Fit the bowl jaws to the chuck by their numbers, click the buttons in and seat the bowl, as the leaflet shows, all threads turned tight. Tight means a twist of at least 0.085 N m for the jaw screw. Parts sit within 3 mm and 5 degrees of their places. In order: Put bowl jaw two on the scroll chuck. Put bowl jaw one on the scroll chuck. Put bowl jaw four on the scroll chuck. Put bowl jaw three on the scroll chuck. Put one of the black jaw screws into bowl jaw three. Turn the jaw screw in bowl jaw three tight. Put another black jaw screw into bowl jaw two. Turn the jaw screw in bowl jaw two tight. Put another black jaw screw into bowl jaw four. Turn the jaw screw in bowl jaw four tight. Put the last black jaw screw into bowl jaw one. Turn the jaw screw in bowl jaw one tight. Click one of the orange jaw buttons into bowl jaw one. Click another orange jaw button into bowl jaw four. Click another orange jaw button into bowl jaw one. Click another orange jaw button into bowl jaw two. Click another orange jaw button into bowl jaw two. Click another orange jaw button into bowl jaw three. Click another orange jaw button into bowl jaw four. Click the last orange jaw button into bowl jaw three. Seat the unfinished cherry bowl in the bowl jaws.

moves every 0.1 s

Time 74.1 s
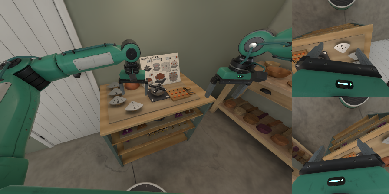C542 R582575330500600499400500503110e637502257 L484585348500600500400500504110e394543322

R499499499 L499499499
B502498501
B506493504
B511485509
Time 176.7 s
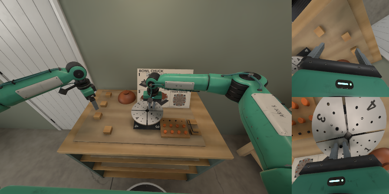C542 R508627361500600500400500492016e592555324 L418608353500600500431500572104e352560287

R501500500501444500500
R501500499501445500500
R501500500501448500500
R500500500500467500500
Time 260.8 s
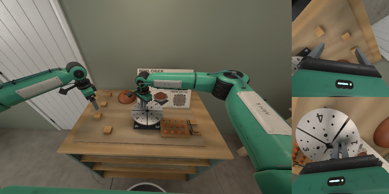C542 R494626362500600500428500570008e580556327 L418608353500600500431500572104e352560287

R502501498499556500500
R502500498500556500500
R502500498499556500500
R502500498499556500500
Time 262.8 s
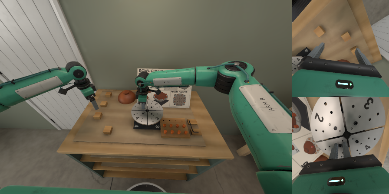C542 R494626361500600500491500400016e577547327 L418608353500600500431500572104e352560286

hold
R500499499
R500501499
R501503499500496501500
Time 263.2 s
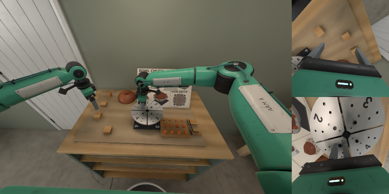C542 R494627361500600500491500400016e577547327 L418608353500600500431500572104e352560286

R501502499500476500500
R501500499501456500500
R501500498501446500500
R502499498501444500500e499504501
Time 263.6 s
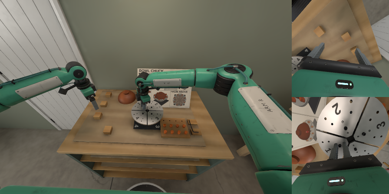C542 R494627361500600500552500415016e578549327 L418608353500600500431500572104e352560286

R502499499501444500500
R501499500501444500500
R501500499500445500500
R501500499500444500500
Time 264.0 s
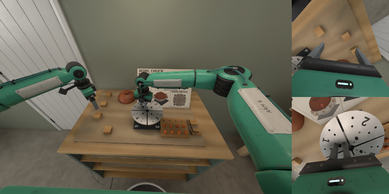C542 R494627361500600499598500481016e578551327 L418608353500600500431500572104e352560286

R501499499501444500500
R501500499501444500500
R501500499501444500500
R501499499501444500500
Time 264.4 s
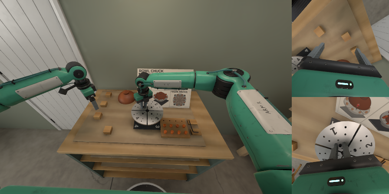C542 R494627361500600500580500561016e579553327 L418608353500600500431500572104e352560286

R501499499501444500500
R501499499500444500500
R501500499500444500500e499501500
R501500499501444500500
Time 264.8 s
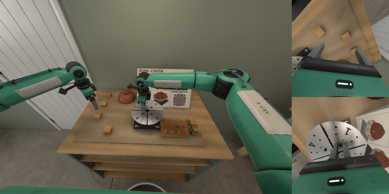C542 R494627361500600500509500600016e579554327 L418608353500600500431500572104e352560286

R501500499501444500500
R501499499500444500500
R502499500500444500500
R501499499501445500500
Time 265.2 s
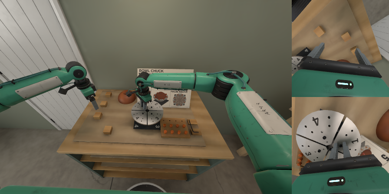C542 R494627361500600500440500580016e579556327 L418608353500600500431500572104e352560286

R501499499501445500500
R501500499500444500500
R501499499500443500500
R501499499501444500500
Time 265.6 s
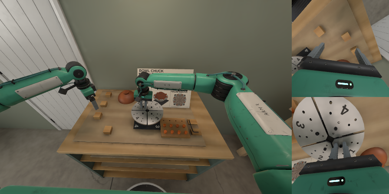C542 R494627361500600500400500509016e580557327 L418608353500600500431500572104e352560286

R501500499501444500500
R501500499501444500500e499499500
R501499499500444500500
R501500500500447500500
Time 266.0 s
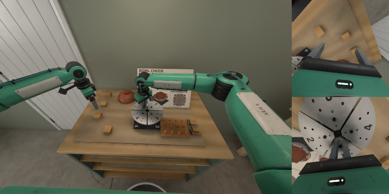C542 R494627361500600499433500425016e580557327 L418608353500600500431500572104e352560286

R501500499501467500500
R501499499501488500500
hold
hold
hold
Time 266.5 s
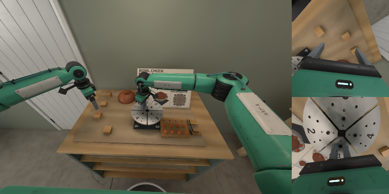C542 R494627361500600500449500414016e580557327 L418608353500600500431500572104e352560286

R501499499500500500484
hold
hold
hold
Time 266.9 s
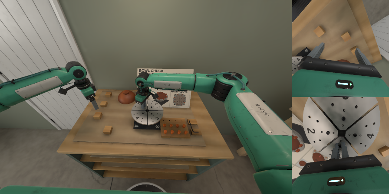C542 R494627361500600500449500414008e580557327 L418608353500600500431500572104e352560286

R501500499500504500500
R501500499500524500500
R501499499500544500500
R501499499500554500500
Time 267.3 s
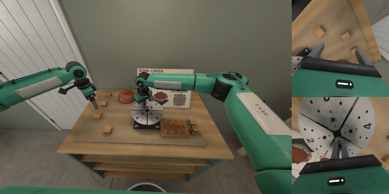C542 R494627361500600500418500443008e580557327 L418608353500600500431500572104e352560286

R501499499500556501500
R501499499500556501500
R502499499499556501500e499497500
R502499499499557501500
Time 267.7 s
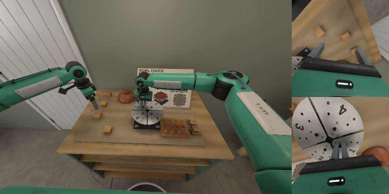C542 R494627361500600500403500523008e580556327 L418608353500600500431500572104e352560286

R502499499500556500500
R502499499500556500500
R502499499500556500500
R503499499500557501500
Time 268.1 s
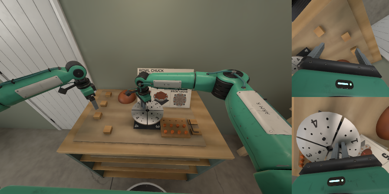C542 R494627361500600500452500588008e579555327 L418607353500600500431500572104e352560286

R503499499500556501500
R503499498499557500500
R503499498499557500500e498495500
R503499498499556500500
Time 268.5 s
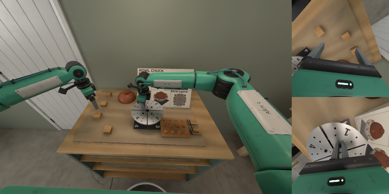C542 R494627361500600500534500594008e579554327 L418608353500600500431500572104e352560286

R503499498499556500500
R503499497499555500500
R503499497499556500500
R502499497499557500500
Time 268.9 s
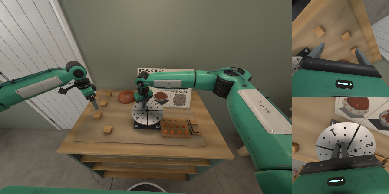C542 R494627362500600500592500539008e579553327 L418608352500600500431500572104e352560286

R502499497499556500500
R502499497499556500500
R502499497499556501500e498495500
R501499497499556501500
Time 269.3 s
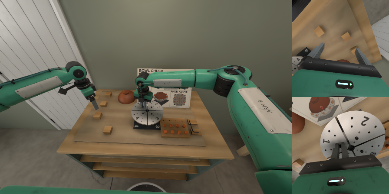C542 R494627362500600500591500458008e579551327 L418608352500600500431500572104e352560286

R501499497499557500500
R501499497499556500500
R501499497499556501500
R501499497499556501500
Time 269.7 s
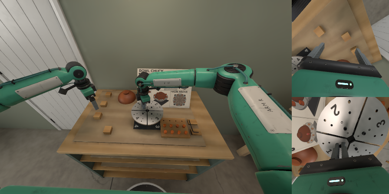C542 R494627362500600500529500404008e578549327 L418608353500600500431500572104e352560286

R500499497500552501510
R500499498500533500508
hold
hold
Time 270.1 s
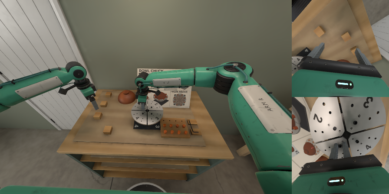C542 R494627361501600500490500401016e577548327 L418608353500600500431500572104e352560286

R501499499500496501500
R501499499500477501500
R501499498500456500500
R501500498501446500500
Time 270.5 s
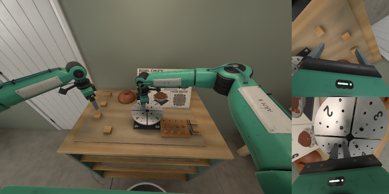C542 R494627361500600500533500405016e578549327 L418608353500600500431500572104e352560286

R501500499501444500500e498504501
R502499500501444500500
R502499500501444500500
R501500499501443500500
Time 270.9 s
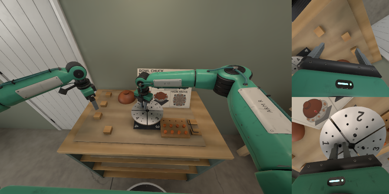C542 R494627361500600500592500461016e578551327 L418608353500600500431500572104e352560286

R501500499501445500500
R501499499501444500500
R501499499501443500500
R501500499501445500500
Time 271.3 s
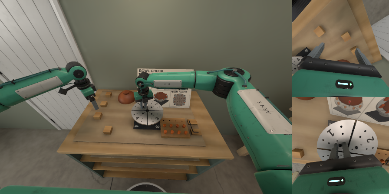C542 R494627361500600500591500542016e579553327 L418608353500600500431500572104e352560286

R501499499500444500500
R501499499500443500500
R501500499501445500500
R501500499501444500500e499500500
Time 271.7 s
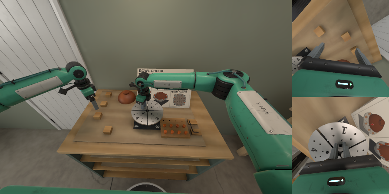C542 R494627361500600500530500595016e579555327 L418608353500600500431500572104e352560286

R501499499501443500500
R501499499501444500500
R501500499500444500500
R501500499500444500500
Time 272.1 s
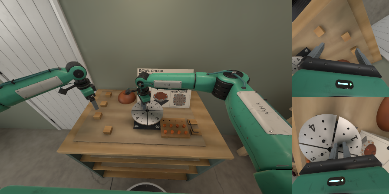C542 R494627361500600500449500586016e579555327 L418608353500600500431500572104e352560286

R501499499501444500500
R502499499501445500500
R501499499501443500500
R501499499501444500500
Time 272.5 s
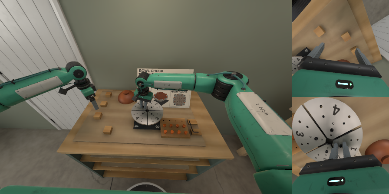C542 R494627361500600500402500520016e580557327 L418608353500600500431500572104e352560286

R501500499500444500500
R501500499500444499500
R501499499501444500500
R501500500501444500500e499500500
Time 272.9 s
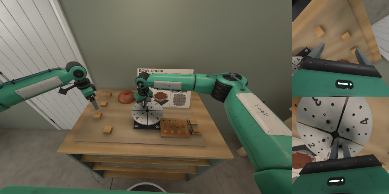C542 R494627361500600500414500449016e580558327 L418608353500600500431500572104e352560287

R501499500501448500500
R500500499500467500500
R501500498500488500500
hold
